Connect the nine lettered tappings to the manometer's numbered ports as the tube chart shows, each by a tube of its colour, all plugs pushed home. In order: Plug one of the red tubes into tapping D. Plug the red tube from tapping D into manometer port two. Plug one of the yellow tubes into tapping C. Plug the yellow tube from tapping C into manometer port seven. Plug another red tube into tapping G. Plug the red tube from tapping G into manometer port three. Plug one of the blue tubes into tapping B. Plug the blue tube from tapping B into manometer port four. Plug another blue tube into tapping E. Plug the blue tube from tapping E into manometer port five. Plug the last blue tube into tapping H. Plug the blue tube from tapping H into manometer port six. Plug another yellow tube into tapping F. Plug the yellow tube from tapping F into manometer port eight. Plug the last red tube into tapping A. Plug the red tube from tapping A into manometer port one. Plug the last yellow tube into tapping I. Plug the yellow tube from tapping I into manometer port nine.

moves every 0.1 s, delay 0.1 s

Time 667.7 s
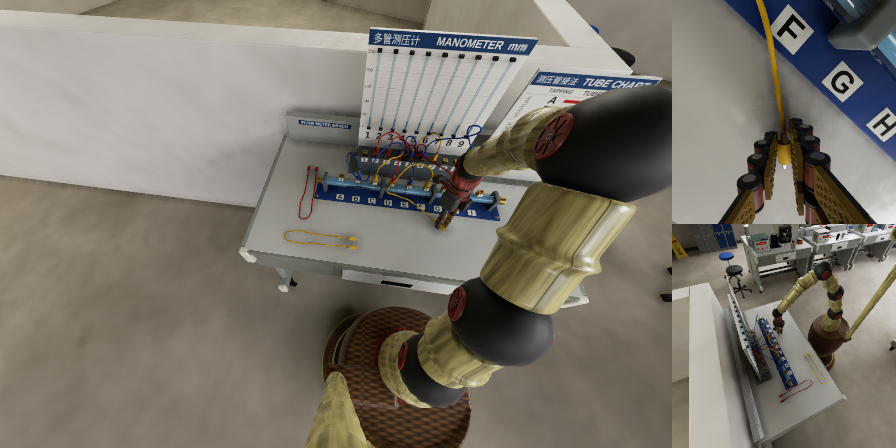C560 R597681352505600492581501559012e566538286

R504448519515499514500
R505442526520499518500
R506440532524499522500
R507440535527498524500
R508440537529498524500
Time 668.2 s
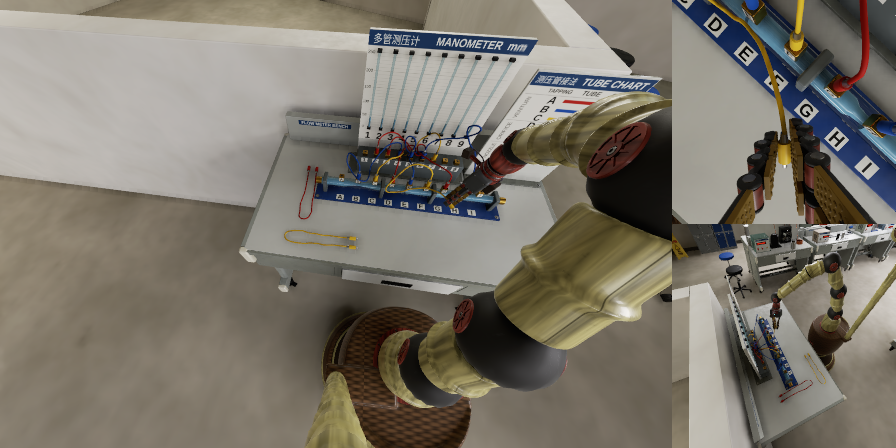C560 R599654365477595523579504561012e569532273

R509442538530499524500
R509452540530499523500
R510465543529499522500
R512483549527499521500
R514500552526499519500
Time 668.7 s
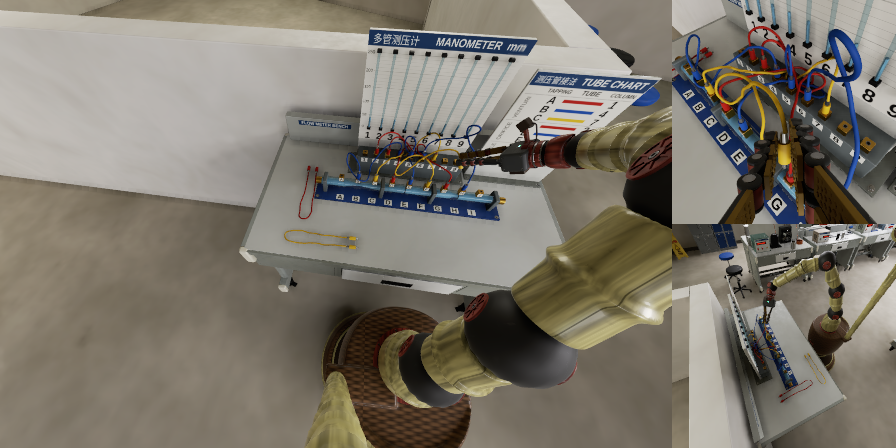C560 R604631386445557561576503565012e583539279

R514519552524500517500
R512529547521501514500
R508534536516501511500
R505532525512501507500
R502527513507501504500
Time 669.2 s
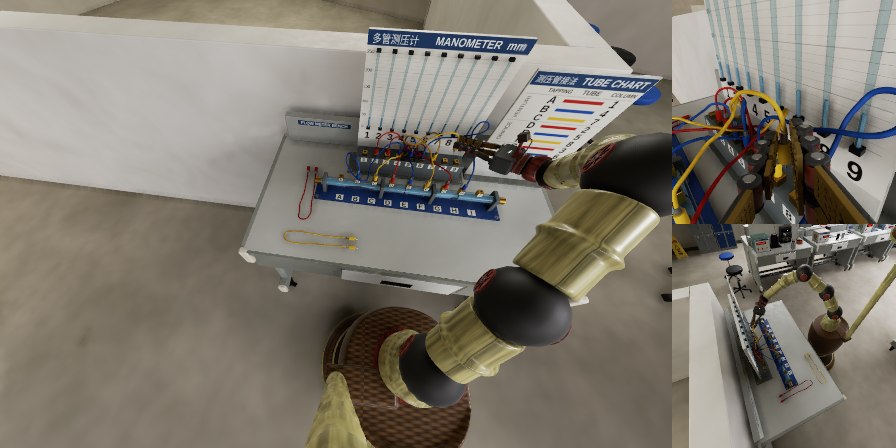C560 R610643409435519573574499567012e602563299

R500519504
R499510500
hold
hold
hold
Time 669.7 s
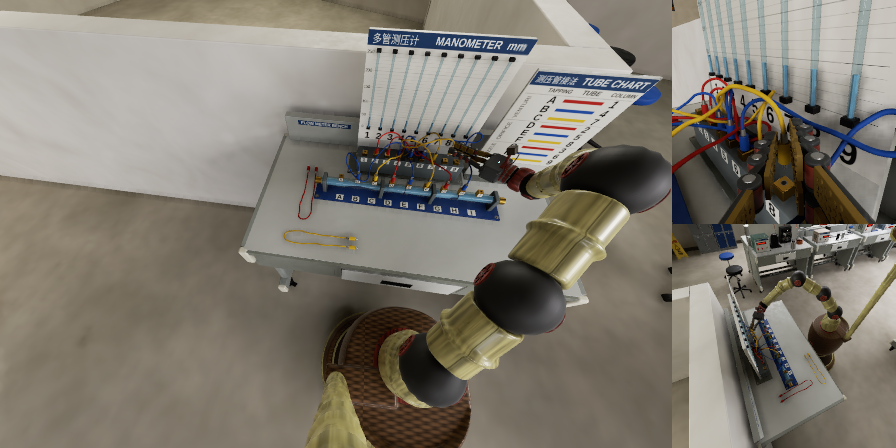C560 R611650411435514575575498566012e604568303

hold
hold
R498498499
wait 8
R499499499
R498504499
R498510499
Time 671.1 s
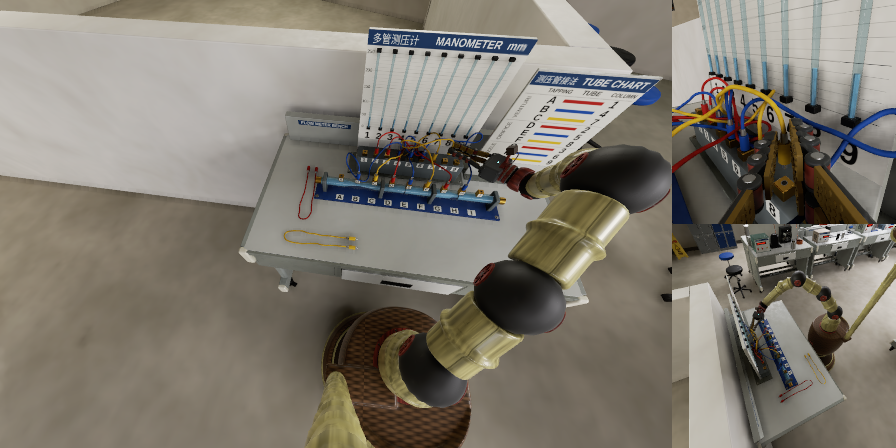C560 R611650411435514574575498566012e604568303

R498511499
R499508499
R499505499
R499504499
R499503499
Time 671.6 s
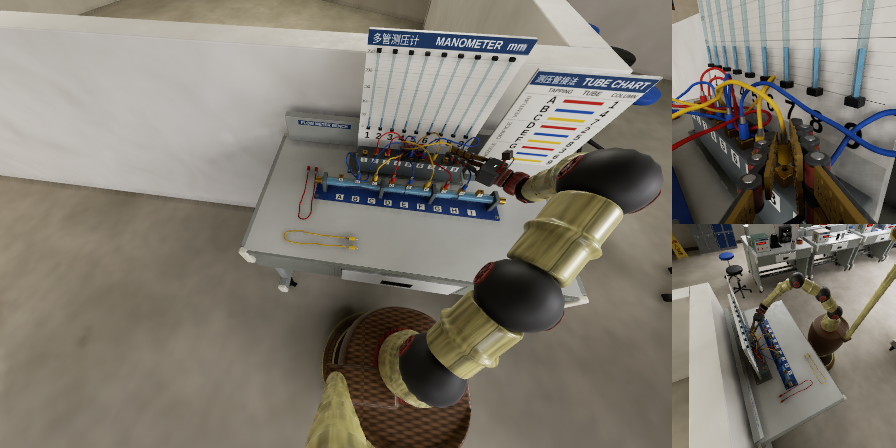C560 R610655411435514574575498566012e605571304

R499504499
hold
hold
hold
R498505499
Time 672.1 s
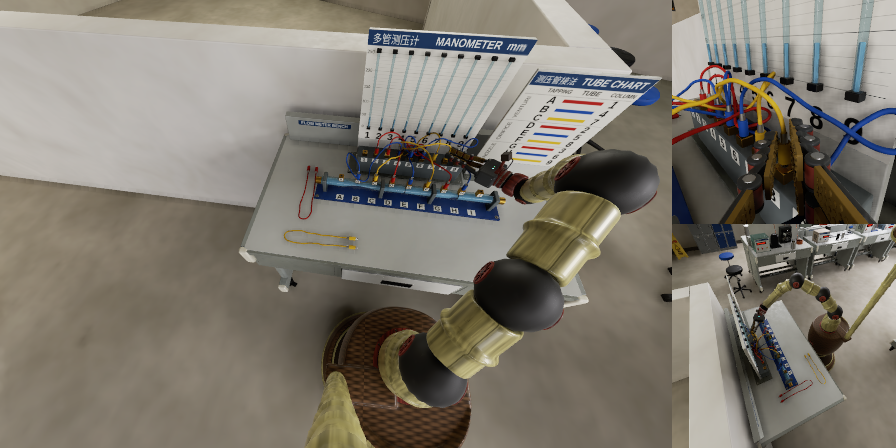C560 R611656411435514574575498566012e606572305

R499507499
R499509499
R499511499
R499512498
R499510498
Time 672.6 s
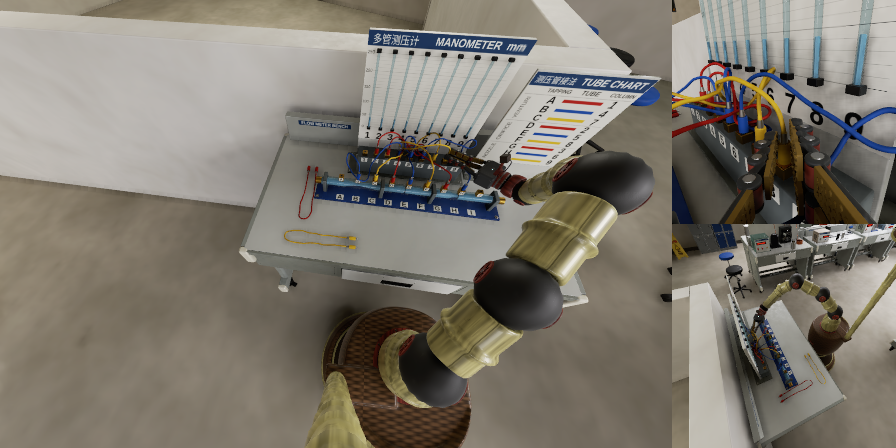C560 R611658412434512575575497566012e607574307

hold
hold
R499504499497501499510
R498499499497501499511
R498498499
